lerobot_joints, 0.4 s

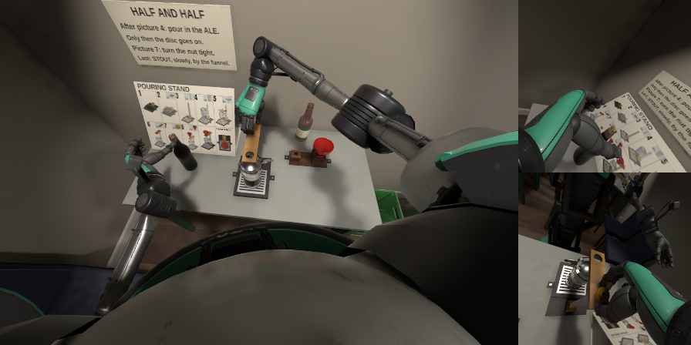R joints 61 16 -53 51 84 -102 -108, 500 -104 250, 4 -1 -100, -72 69 -3, 32, tips 15 24 124, 23 71 125, 6 71 125, -10 40 65, -21 40 59. L joints -19 22 -19 123 126 49 -30, 460 208 292, 90 -33 -27, -35 -94 0, 88, tips 15 5 124, 21 -98 126, 4 -98 125, -13 -98 121, -28 -97 106. Torso joints 412. Base. Head -14 60. Camera 68 -16 704, 47 -12 -87, -24 -97 0
{"right_j1.pos": 60.6, "right_j2.pos": 16.2, "right_j3.pos": -52.7, "right_j4.pos": 50.8, "right_j5.pos": 84.4, "right_j6.pos": -102.3, "right_j7.pos": -107.7, "right_grip.pos": 34, "right_thumb_x.pos": 14.7, "right_thumb_y.pos": 23.5, "right_thumb_z.pos": 124.1, "right_index_x.pos": 23.3, "right_index_y.pos": 70.5, "right_index_z.pos": 125.0, "right_middle_x.pos": 6.2, "right_middle_y.pos": 71.1, "right_middle_z.pos": 124.8, "right_ring_x.pos": -9.6, "right_ring_y.pos": 40.0, "right_ring_z.pos": 65.4, "right_little_x.pos": -21.1, "right_little_y.pos": 39.6, "right_little_z.pos": 59.1, "left_j1.pos": -18.7, "left_j2.pos": 21.9, "left_j3.pos": -18.9, "left_j4.pos": 122.8, "left_j5.pos": 126.0, "left_j6.pos": 48.7, "left_j7.pos": -30.1, "left_grip.pos": 92, "left_thumb_x.pos": 15.2, "left_thumb_y.pos": 4.9, "left_thumb_z.pos": 124.1, "left_index_x.pos": 21.0, "left_index_y.pos": -98.3, "left_index_z.pos": 125.5, "left_middle_x.pos": 3.9, "left_middle_y.pos": -98.5, "left_middle_z.pos": 125.2, "left_ring_x.pos": -12.7, "left_ring_y.pos": -98.4, "left_ring_z.pos": 121.4, "left_little_x.pos": -27.5, "left_little_y.pos": -97.3, "left_little_z.pos": 106.0, "t1.pos": 412.2, "forward.pos": 0.0, "left.pos": 0.0, "turn_left.pos": 0.0, "pan.pos": -13.8, "tilt.pos": 60.4}

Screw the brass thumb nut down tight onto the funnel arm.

{"right_j1.pos": 52.6, "right_j2.pos": 23.8, "right_j3.pos": -46.8, "right_j4.pos": 65.9, "right_j5.pos": 84.0, "right_j6.pos": -91.3, "right_j7.pos": -85.0, "right_grip.pos": 10, "right_thumb_x.pos": 15.8, "right_thumb_y.pos": 33.6, "right_thumb_z.pos": 122.1, "right_index_x.pos": 23.0, "right_index_y.pos": 66.0, "right_index_z.pos": 124.0, "right_middle_x.pos": 6.2, "right_middle_y.pos": 66.6, "right_middle_z.pos": 123.8, "right_ring_x.pos": -9.6, "right_ring_y.pos": 41.1, "right_ring_z.pos": 62.4, "right_little_x.pos": -21.1, "right_little_y.pos": 39.6, "right_little_z.pos": 57.6, "left_j1.pos": -18.8, "left_j2.pos": 21.9, "left_j3.pos": -18.9, "left_j4.pos": 122.9, "left_j5.pos": 125.9, "left_j6.pos": 48.7, "left_j7.pos": -30.1, "left_grip.pos": 92, "left_thumb_x.pos": 14.9, "left_thumb_y.pos": 4.5, "left_thumb_z.pos": 124.1, "left_index_x.pos": 21.0, "left_index_y.pos": -97.4, "left_index_z.pos": 125.5, "left_middle_x.pos": 4.0, "left_middle_y.pos": -98.7, "left_middle_z.pos": 125.2, "left_ring_x.pos": -12.7, "left_ring_y.pos": -98.2, "left_ring_z.pos": 121.3, "left_little_x.pos": -27.7, "left_little_y.pos": -98.5, "left_little_z.pos": 105.5, "t1.pos": 412.2, "forward.pos": 0.1, "left.pos": -0.1, "turn_left.pos": 0.0, "pan.pos": -13.7, "tilt.pos": 60.2}
